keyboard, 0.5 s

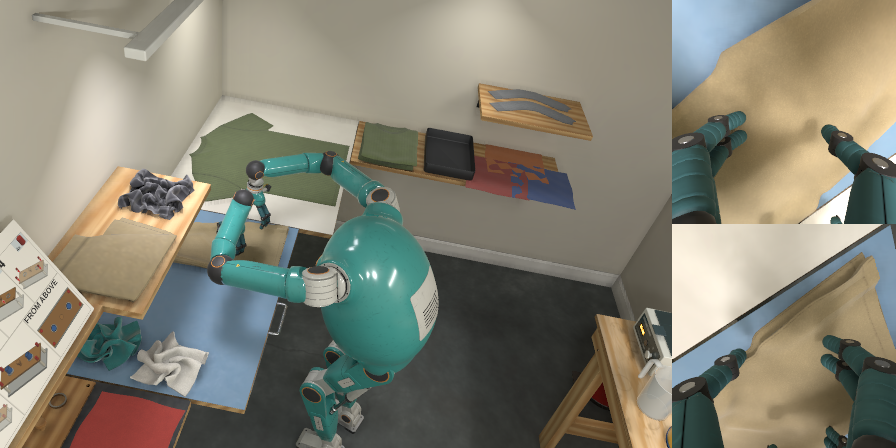R -129 1493 1749, 1 100 0, 81 -1 -59, 84, tips 0 -51 146, 12 50 147, -12 49 147. L -209 1498 1596, -23 97 6, -72 -21 66, 83, tips 0 51 146, 12 -49 147, -12 -50 147. Base. Camera 2351, 8 64 76, 99 -13 0

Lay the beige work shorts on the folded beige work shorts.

R> a30 f11 s11 q14 L> a1 f8 s33 q16 l7
